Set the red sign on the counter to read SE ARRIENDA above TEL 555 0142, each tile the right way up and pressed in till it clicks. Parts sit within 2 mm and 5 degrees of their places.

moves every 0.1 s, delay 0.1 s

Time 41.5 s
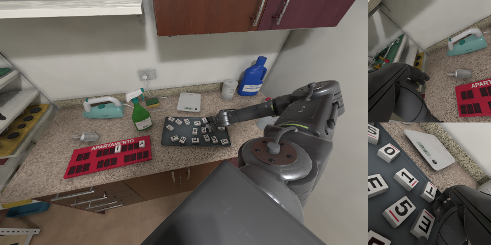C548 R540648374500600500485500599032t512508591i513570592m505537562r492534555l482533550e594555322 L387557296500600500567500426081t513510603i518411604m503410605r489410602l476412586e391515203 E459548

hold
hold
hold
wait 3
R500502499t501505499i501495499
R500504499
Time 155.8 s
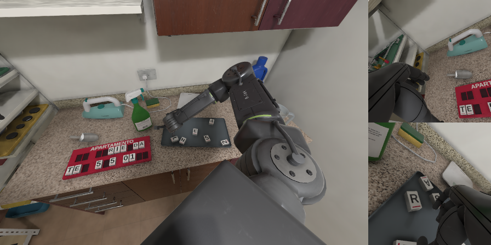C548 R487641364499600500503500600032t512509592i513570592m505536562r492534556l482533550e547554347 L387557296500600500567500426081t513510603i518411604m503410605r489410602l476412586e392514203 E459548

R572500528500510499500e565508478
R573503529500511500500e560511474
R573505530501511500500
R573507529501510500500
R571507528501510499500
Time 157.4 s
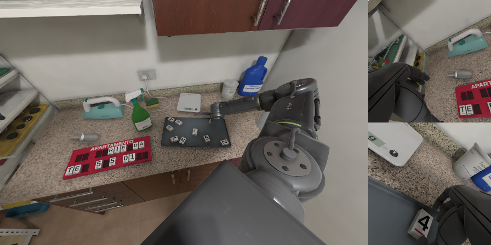C548 R544648388500600500531500595032t512509592i513570592m505536562r492534556l482533550e586558329 L387557296500600500567500426081t513510603i518411604m503410605r489410602l476412586e392514203 E459548

R500509499500499500500
R500512499500498500500i500495500
Rt500505500i500495500
Rt500504500i500495500
Rt500499500i500499500
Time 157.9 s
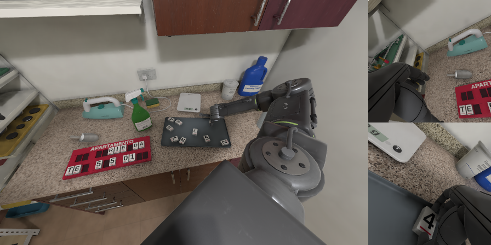C548 R544651388500600500529500596024t513514591i513564592m505536562r492534556l482533550e584558331 L387557296500600500567500426081t513510603i518411604m503410605r489410602l476412586e392514203 E459548

Rt500504499i501494498m500500499r500500499l500500499
Rt501511498i502488496m500500497r500500497l501500498
Rt501516496i502485494
Rm500500497l501501498
Rt502516496i503485494m500500497r500500498l501500498
R500500499i503484494r500500498
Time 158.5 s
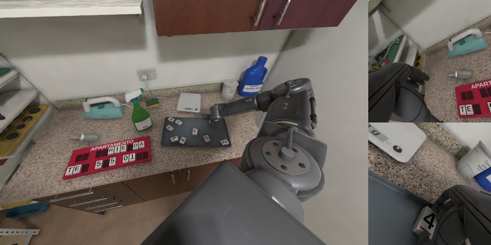C548 R544651388500600500529500596022t513515591i514563591m505536559r492534553l482533548e584558331 L387557296500600500567500426081t513510603i518411604m503410605r489410602l476412586e392514203 E459548

R500499499m500500497r500500498l500500498
R500492499
R498484498m500500498r500500498l500500498
R491478494501499500500
R482477487501497500500m500501498r500501498l500501498
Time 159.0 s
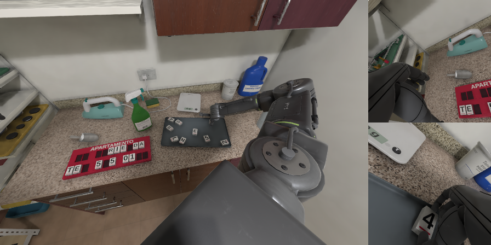C548 R544649388500600500529500596022t514515591i514562591m505537555r492533550l482533545e585558330 L387557296500600500567500426081t513510603i518411604m503410605r489410602l476412586e392514203 E459548

R467480478500495500500
R454484471500493500500
R443490466500491500500
R436495462500490500500i502485494r500501499l500501499
R434498460500490500500
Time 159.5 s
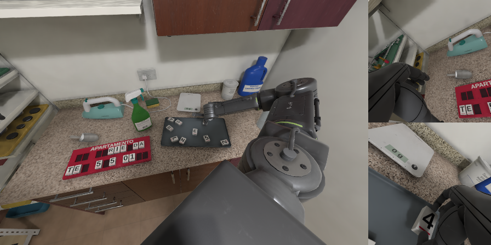C548 R530642380500600500522500597023t514514591i514562591m505537553r492534548l482534543e584557331 L387557296500600500567500426081t513510603i518411604m503410605r489410602l476412586e391514203 E459548

R433499459500490500500e456505527
R433499458499490500500
R433499458499490500500r499501499
R433499458499489500500
R434499459500489500500e438507519
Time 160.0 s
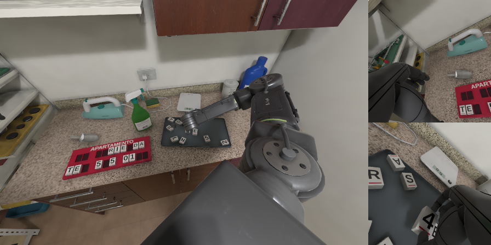C548 R502641363500600500508500600023t514514591i514562591m505537553r492535547l482535542e567560341 L387557296500600500567500426081t513510603i518411604m503410605r489410602l476412586e392514203 E459548

R433499459500489500500e429499517
R434499459500490500500e420490513
R433499459500490500500e416489506
R434499459500490501500e416487498
R434500459500490501500e415484490
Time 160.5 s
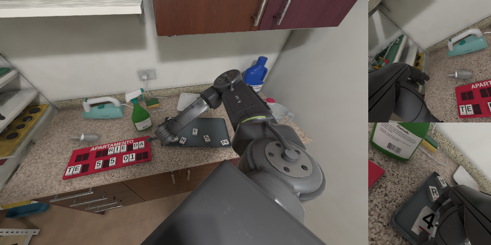C548 R472641344501600500491500600023t514514591i514562591m505537553r491536547l482535542e530559347 L387557296500600500567500426081t513510603i518411604m503410605r489410602l476412586e392514203 E459548

R435502460500490501500e418483483
R441505463500491500500e427490478
R449507468499492500500e437492475
R462507476500494500500e455498479
R474506484500495501500e471500485
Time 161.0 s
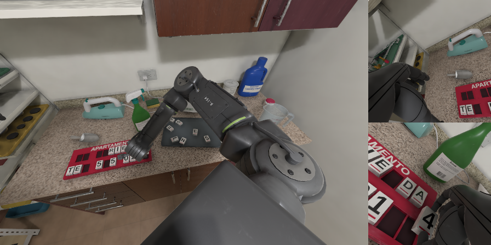C548 R449644330501600500479500598023t514514591i514562591m505537553r491536547l482535542e504555340 L388558296500600500567500426081t513510603i518411604m503410605r489410602l476412586e392514203 E459548

R487503491e486503492
R495501496
hold
hold
hold
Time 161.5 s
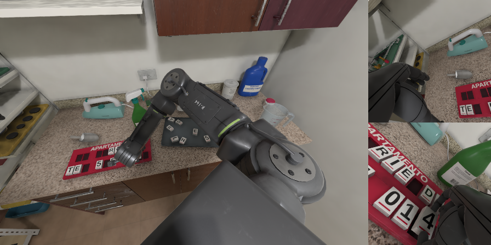C548 R441645325500600500475500597023t514514591i514562591m505537553r491536547l482535542e497555336 L388557296500600500567500426081t513510603i518411604m503410605r489410602l476412586e392514203 E459548

hold
R502503500
R502507500500499500500t500517494i502485495
R502510500
R502509500
R502508500
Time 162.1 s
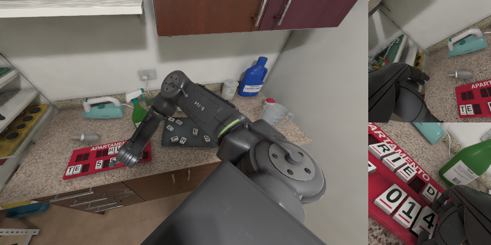C548 R441647326500600500474500597022t514515591i513563592m505537553r491536547l482535542e497556336 L388557296500600500567500426081t513510603i518411604m503410605r489410602l476412586e392514203 E459548

R501508499
R501508499
R501509500
R501506501
Rt501515496i503483494
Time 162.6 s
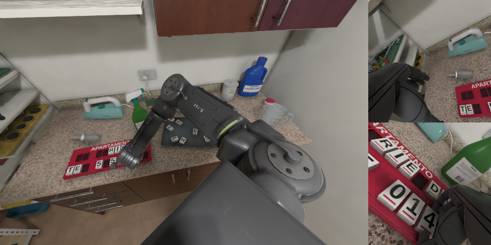C548 R441650326500600500474500597022t513516590i513564592m505537553r491536547l482535542e496559336 L387557296500600500567500426081t513510603i518411604m503410605r489410602l476412586e392514203 E459548

hold
hold
R501502501t501511497i502487496
R501498500t500504499i500496499
R501497500t500499500i500501500
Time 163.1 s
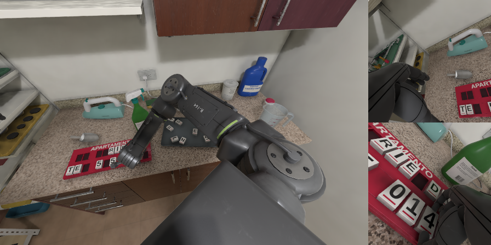C548 R441650326500600500474500597023t514515590i514563592m505537553r491536547l482535542e496559336 L387557296500600500567500426081t513510603i518411604m503410605r489410602l476412586e392514204 E459548

Ri500502500
R501497500t500498500i500502500
R502496500t500498500i500502500
R502490500t499495502i499505501m500500501r500499501l500500501
R503483500t499496501i499505500m500499505l500499503e502487502
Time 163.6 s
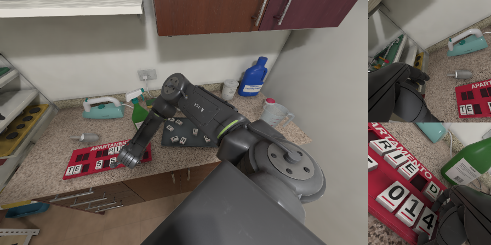C548 R442649325500600500474500597027t514512590i513566592m505537553r491536547l482535542e497558336 L388557296500600500567500426081t513510603i518411604m503410605r489410602l476412586e392514203 E459548

R511479502500496500500m500499506r500499505l501498505
R522480504500492500500i500501500m500499506l500499503
R539486507500485500500m500500504
R553492509500480500500m500500503r501498503l500500501
R566497511499475499500r501499503e578496525
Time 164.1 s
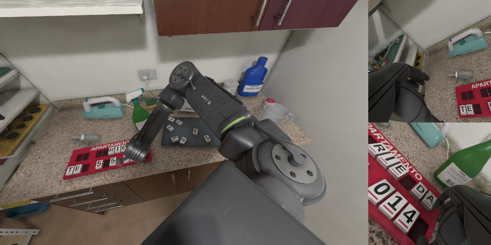C548 R450642327500600501464499593032t513509591i513570592m505536561r491535552l481534546e504551340 L388557296500600500567500426081t513510603i518411604m503410605r489410602l476412586e393514203 E459548

R573499512499472499500l501500501e603508522
R576499513499471500500r500501502l501500503e623518511 Le500500503
R576500513500470500500e631521493
R576500512500470500500e633519473
R576500513500470500500e628514454
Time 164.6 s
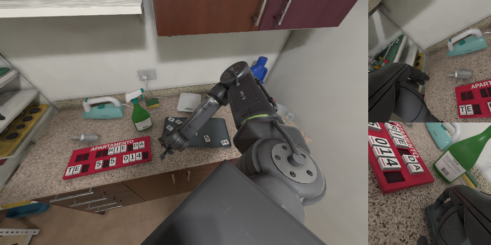C548 R479641333500600499429501571032t513509591i513570592m505536562r492534555l482533550e545554347 L388557296500600500567500426081t513510603i518411604m503410605r489410602l476412586e392514202 E459548

R576500513500470500500e614508440
R575500513500471500500e594502434
R568499512500473501500e570496441
R560499510501476501500e546488454 Le500500502
R554499510501478501500e527480469 Le500500501
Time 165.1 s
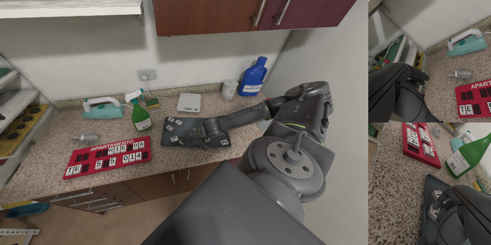C548 R509642339501600499407501536032t513509591i513570592m505536562r492534555l482533550e591557325 L387557296500600500567500426081t513510603i518411604m503410605r489410602l476412586e391514203 E459548

R551501510501480500500e516477480 Le500501502
R548502511501481500500
R548504510501481500500
R555505510500477500500
R562506510500474501500
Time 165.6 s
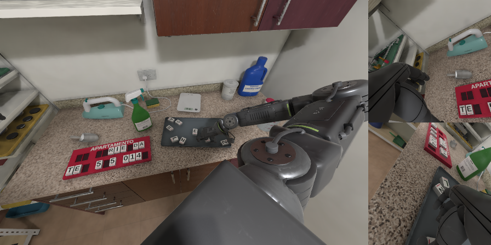C548 R531643343501600500400501508032t513509591i513570592m505536562r492534555l482533550e600550314 L387557296500600500567500426081t513510603i518411604m503410605r489410602l476412586e392514203 E459548

R563507510500473502500
R557509508500476502500
R544510506500481501500
R531509504500486500500
R517506501500492499500
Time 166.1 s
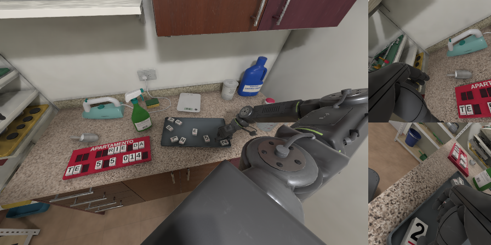C548 R554647348499600500403499475032t513509591i513570592m505536562r492534555l482533550e603552309 L387557296500600500567500426081t513510603i518411604m503410605r489410602l476412586e391514203 E459548

hold
hold
hold
R500500499
hold
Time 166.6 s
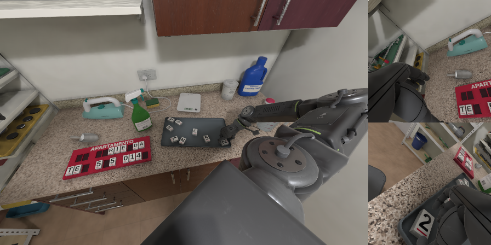C548 R557648348500600500404500470032t513509591i513570592m505536562r492534555l482533550e602553310 L387557296500600500567500426081t513510603i518411604m503410605r489410602l476412586e391514203 E459548

hold
R499506499t501504499i501495499
R499512499
R499512499
Rt500505500i500495500
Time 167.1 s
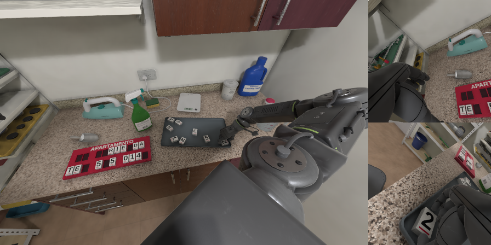C548 R557650349500600500404500470026t513512590i513566591m505536562r492534555l482533550e601554312 L387557296500600500567500426081t513510603i518411604m503410605r489410602l476412586e391514203 E459548

Ri500495500
Rt500501500i500499500
Rt500504499i501495498m500500499r500500499l500500499
Rt501510498i502489496m500500498r500500497l500500498
Rt501515496i502485494m500500497
Ri502486495m500500497l500500498
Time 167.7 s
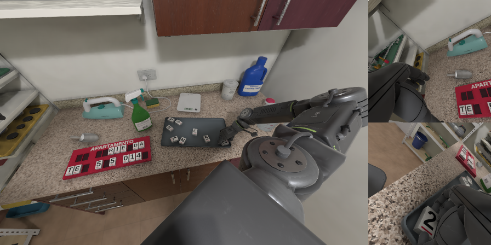C548 R557652349500600500404500470023t513514590i514563591m505536561r492534554l482533549e601554313 L387557296500600500567500426081t513510603i518411604m503410605r489410602l476412586e391514203 E459548

Rt501516496i502485495m500500497r500500498l501500498
Rm500500497r500500498
Rr500500498l500500498
Rm500500497r500500498l500500498
R499499497
R498499497m500500498r499500498l500500498
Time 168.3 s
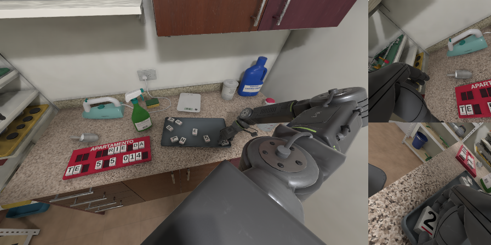C548 R557652349500600500404500470022t513515591i514563591m505536556r492534550l482533546e601554313 L387557296500600500567500426081t513510603i518411604m503410605r489410602l476412586e391514203 E459548

hold
hold
Rm500501499r500501499l500501499
hold
hold
R500491499
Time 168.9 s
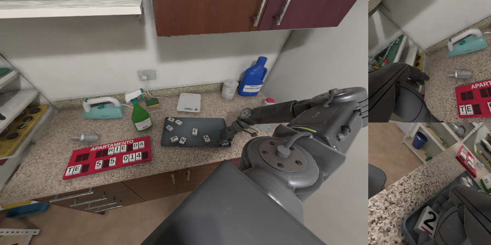C548 R557651348500600500404500470023t513515591i514563591m505537553r492535548l482534543e601554313 L387557296500600500567500426081t513510603i518411604m503410605r489410602l476412586e391514203 E459548

R498483499t502516495r500501499l500501499
R490477497500504500500
R478478494500509500500
R461481491500517500500
R447486489500523500500
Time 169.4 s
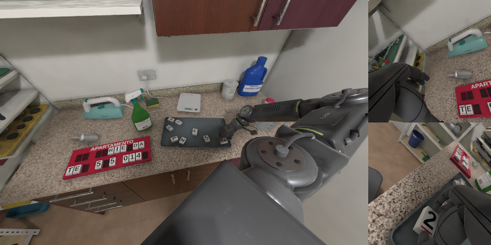C548 R552645347500600500403500476022t514515591i513563591m505537553r492536547l482535542e603552309 L387557296500600500567500426081t513510603i518411604m503410605r489410602l476412586e391514203 E459548

R441490488500525500500
R442494488500525500500
R445497489500524500500
R450499489500521501500
R454499489500519502500
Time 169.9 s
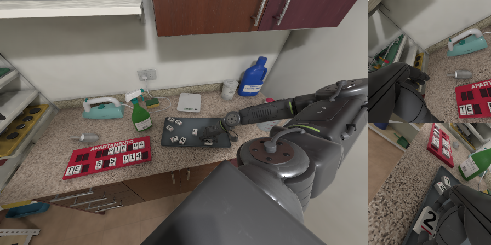C548 R530642343503600500401503511022t514515591i513563591m505537553r492536547l482535542e600549313 L387557296500600500567500426081t513510603i518411604m503410605r489410602l476412586e391514203 E459548

R457498489500517502500
R458498490501518502500
R449499490501522501500
R438499489501527501500
R427498489502532501500e443531549
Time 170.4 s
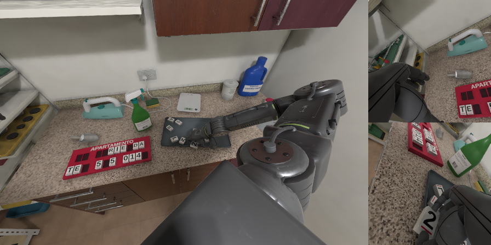C548 R510642339501600499407502537022t514515591i513563591m505537553r492536547l482535542e594554322 L387557296500600500567500426081t513510603i518411604m503410605r489410602l476412586e391514203 E459548

R422497488502534501500e425533552
R420497487502535501500e410534549
R421498485501535501500e400535539
R423500484501534501500
R425502482500532500500e384511519
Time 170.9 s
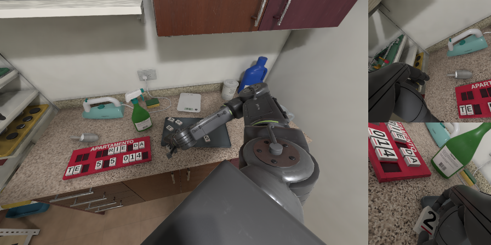C548 R478642333500600500435500576022t514515591i513563591m505537553r492536547l482535542e564568341 L387558296500600500567500426081t513510603i518411604m503410605r489410602l476412586e392514203 E459548

R431504483500530500500e376483510
R438505487501527500500e379464499
R452505492501522500500e406467490
R466505494501516500500e435480486
R481503496500509500500e463490489
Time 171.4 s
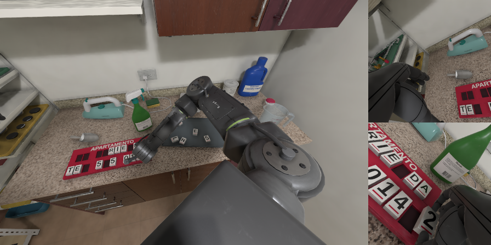C548 R452644328500600500470500595022t514515591i513563591m505537553r492536547l482535542e517564344 L388558296500600500567500426081t513510603i518411604m503410605r489410602l476412586e393514203 E459548

R492501498e483497494
hold
hold
R501500499500500500500
hold
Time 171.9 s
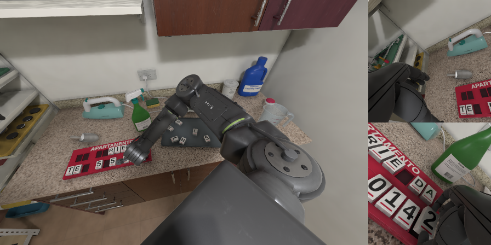C548 R448645327500600500475500597022t514515591i513563591m505537553r492536547l482535542e508562341 L388557296500600500567500426081t513510603i518411604m503410605r489410602l476412586e392514203 E459548

hold
R501504499
R502508500500499500500e495500498
R502510500e492497497
R501509500e492497497
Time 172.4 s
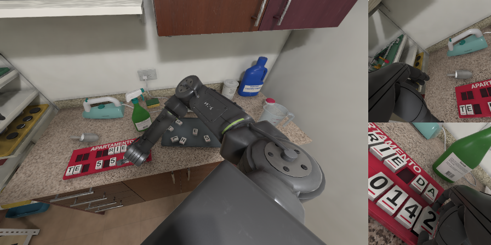C548 R449647327500600500475500597022t514515591i513563591m505537553r492536547l482535542e507562341 L388557296500600500567500426081t513510603i518411604m503410605r489410602l476412586e392514203 E459548

R501508499e493499497
R501508499e496502498
R501508499e497505498
R500508499
hold
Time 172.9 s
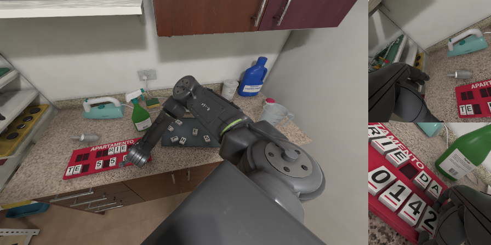C548 R449650327500600500474500597022t513515590i513563591m505537553r492536547l482535542e505562340 L387557296500600500567500426081t513510603i518411604m503410605r489410602l476412586e392514203 E459548

R500505499
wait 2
R500501499t500508499i501491498
R500498499t500500501i500499500
R500497499t500499500i500501500
Rt499498500i500502500
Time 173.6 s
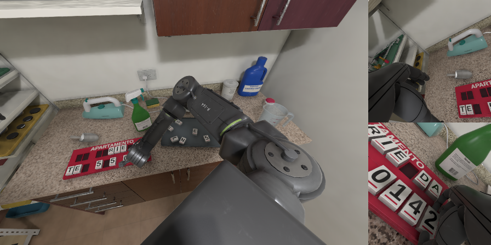C548 R448650327500600500474500597023t513515590i513564591m505537553r492536547l482535542e505562340 L387557296500600500567500426081t513510603i518411604m503410605r489410602l476412586e392514203 E459548

R501497499t500498499i500502500
R501496499t500497500i500502500
R501489499t500495501i499504500m500499503r500500502l500499503
R502483500t500496501m500500505r500499503e498482501
R510479502i500502501m500500505r500498504l501498505e502474503
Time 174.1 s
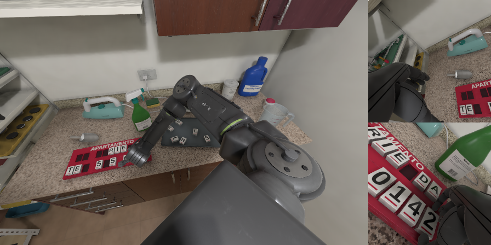C548 R449649327500600500474500597028t513511590i513568591m505537554r492536547l482535543e505561340 L388557296500600500567500426081t513510603i518411604m503410605r489410602l476412586e392514203 E459548

R521480506m500500505r500499505l500499502e511474506
R536485510m500500504l501498503e527480512
R549491515m500500503r500500503e541485514
R561496518m500500502l501499502e558493516
R567498521r500500502l500500501e568495514
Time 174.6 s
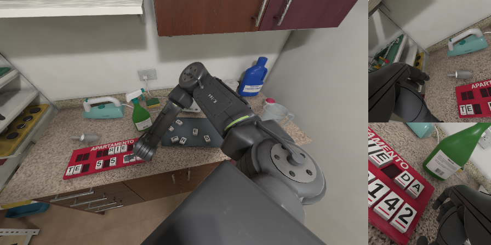C548 R458642330500600500474500597032t513509591i513570592m505537561r492534554l482532548e513552344 L388558296500600500567500426081t513510603i518411604m503410605r489410602l476412586e392514203 E459548

R570499521e575499509
R570500521l500501501e584504503
R570500520e596513492
R569500520500500500500e603518480
R570503520e603520467
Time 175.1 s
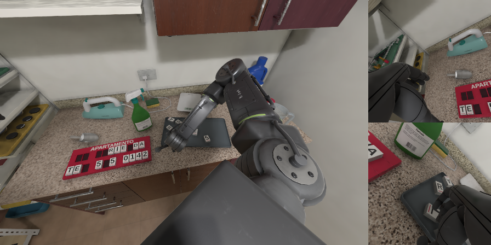C548 R486641339500600500474500597032t513509591i513570592m505537562r492534556l482533550e546552347 L387557296500600500567500426081t513510603i518411604m503410605r489410602l476412586e392514203 E459548

R570506520e595516457
R571508521e584509450
R570508521
R564508519
R556509516
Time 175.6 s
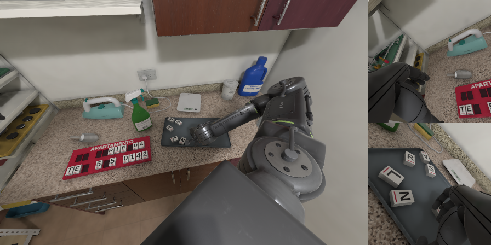C548 R515644349500600499474501596032t513509591i513570592m505537562r492534556l482533550e585558330 L387557296500600500567500426081t513510603i518411604m503410605r489410602l476412586e391514203 E459548

R541509512
R528509508
R515506504
hold
hold
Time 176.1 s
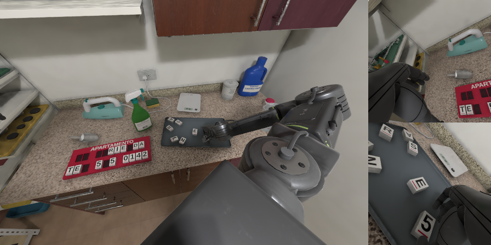C548 R532648354500600500474500597032t513509591i513570592m505537562r492534556l482533550e596557319 L387557296500600500567500426081t513510603i518411604m503410605r489410602l476412586e391514203 E459548

hold
hold
R500506499t500505499i500496499
R500512500
R500512500
Rt501504500i501495500
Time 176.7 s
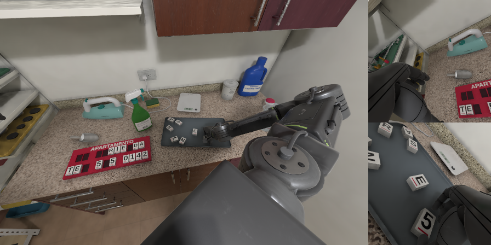C548 R532650355500600500474500597027t513512590i513567591m505537562r492534556l482533550e595557320 L387557296500600500567500426081t513510603i518411604m503410605r489410602l476412586e391514203 E459548

hold
Rt500499500i500500501
Rt500504500i500495499m500500499r500500499l500500499
Rt500510498i501489496m500500497r500500497l500500498
Rt501515497i502485494
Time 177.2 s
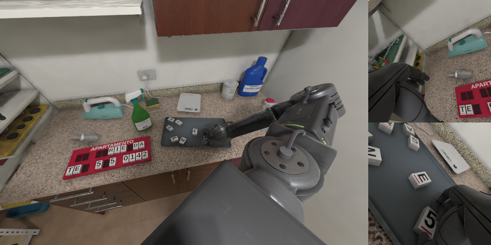C548 R532651355500600500474500597024t513514590i513564592m505537562r492534555l482533550e594557321 L387557296500600500567500426081t513510603i518411604m503410605r489410602l476412586e391514203 E459548

Rm500500497l501500498
Rt502516496i503485495m500500497r500500498l501501498
Rr500500498
R500495499m500500497r500500498l500500498
R500487499i502485494r500500498l500500498
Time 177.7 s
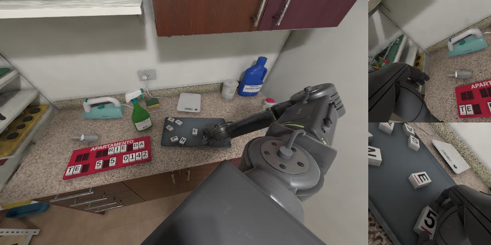C548 R532651355500600500474500597022t513515591i515563591m505537557r492534551l483534546e594557321 L387557296500600500567500426081t513510603i518411604m503410605r489410602l476412586e391514203 E459548

R500479499
R500474498m500500498r500500498l500500498
R500477498
R500485498
Rm500501499r500501499l500501499
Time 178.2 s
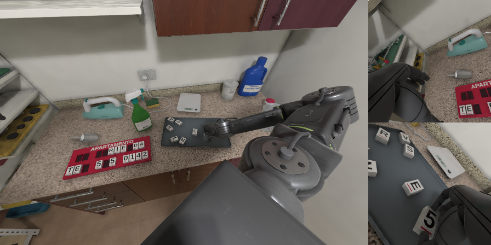C548 R532643355500600500474500597022t513515591i515563591m505537554r492534549l482533544e598556317 L387557296500600500567500426081t513510603i518411604m503410605r489410602l476412586e391514203 E459548

hold
hold
hold
Rt502516495r499501499l500501500
B503505500
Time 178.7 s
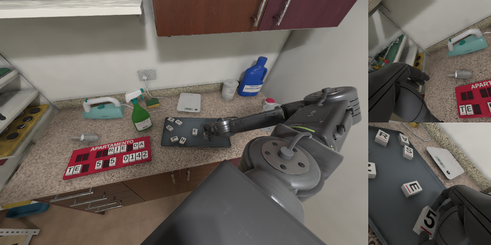C548 R532642355500600500474500597023t513515591i515563591m505538553r492535548l482535543e599555316 L387557296500600500567500426081t513510603i518411604m503410605r489410602l476412586e392514203 E459548

B508515500
B514526500
B519536500
B524545500
B528553499
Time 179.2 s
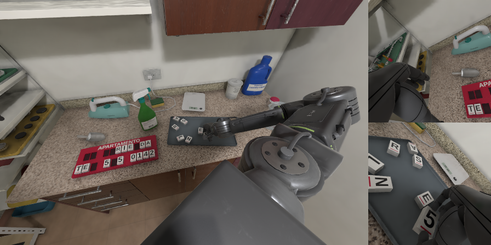C548 R531643354500600500474500597023t514515591i515563591m505538553r491536547l482535543e599555316 L386557296500600500567500426081t513510603i518411604m503410605r489410602l476412586e392515203 E459548

B531557499
B532560500
B533561500
B532559500
B530556499
